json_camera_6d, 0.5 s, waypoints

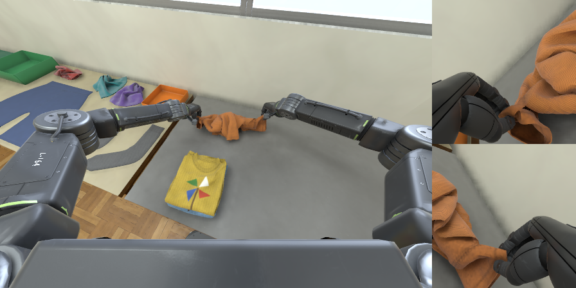R 234 -126 695, -2 48 88, -15 -87 48, 0, tips 13 37 102, 18 47 105, 3 46 105, -11 42 102, -24 43 91. L -93 -132 736, 9 40 91, -41 85 -33, 0, tips 14 -37 102, 17 -50 106, 4 -48 105, -11 -43 102, -23 -46 92. Base. Head 0 54. Camera 1384, 0 -58 -82
{"right": {"position": [0.234, -0.126, 0.695], "rotation": [-0.989, 0.118, -0.088, -0.146, -0.868, 0.475], "gripper": 0.000, "thumb": [0.013, 0.037, 0.102], "index": [0.018, 0.047, 0.105], "middle": [0.003, 0.046, 0.105], "ring": [-0.011, 0.042, 0.102], "little": [-0.024, 0.043, 0.091]}, "left": {"position": [-0.093, -0.132, 0.736], "rotation": [0.906, 0.346, -0.243, -0.413, 0.848, -0.331], "gripper": 0.000, "thumb": [0.014, -0.037, 0.102], "index": [0.017, -0.050, 0.106], "middle": [0.004, -0.048, 0.105], "ring": [-0.011, -0.043, 0.102], "little": [-0.023, -0.046, 0.092]}, "base": [0.000, 0.000, 0.000], "head": [0.001, 0.951]}

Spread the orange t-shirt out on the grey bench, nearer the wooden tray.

{"right": {"position": [0.264, -0.113, 0.678], "rotation": [-0.969, 0.199, -0.143, -0.242, -0.874, 0.421], "gripper": 0.000, "thumb": [0.015, 0.049, 0.097], "index": [0.017, 0.039, 0.102], "middle": [0.003, 0.043, 0.103], "ring": [-0.011, 0.043, 0.102], "little": [-0.024, 0.043, 0.091]}, "left": {"position": [-0.094, -0.142, 0.720], "rotation": [0.906, 0.344, -0.246, -0.413, 0.845, -0.339], "gripper": 0.000, "thumb": [0.015, -0.047, 0.098], "index": [0.017, -0.039, 0.102], "middle": [0.004, -0.045, 0.103], "ring": [-0.011, -0.043, 0.102], "little": [-0.023, -0.045, 0.092]}, "base": [0.000, 0.000, 0.000], "head": [0.001, 0.951]}
